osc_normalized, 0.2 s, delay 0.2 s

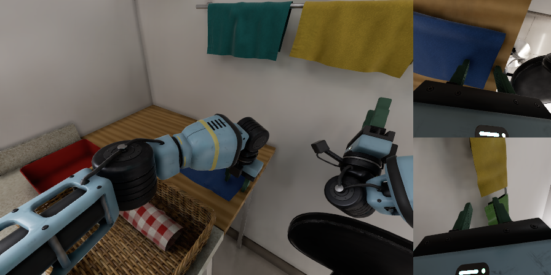R 603 -300 1206, 72 -33 62, -56 26 79, 45. L 595 -9 916, 6 10 -99, -46 -88 -12, 54. Base. Head 10 35. Camera 167 16 1392, 81 14 -57, 17 -99 0

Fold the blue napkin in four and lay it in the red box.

[0.000, 0.000, 0.000, 0.000, 0.000, 0.000, 0.19, 0.000, 0.000, 0.000, 0.000, 0.000, 0.000, 0.01, 0.000, 0.000, 0.000, 0.000, 0.000]
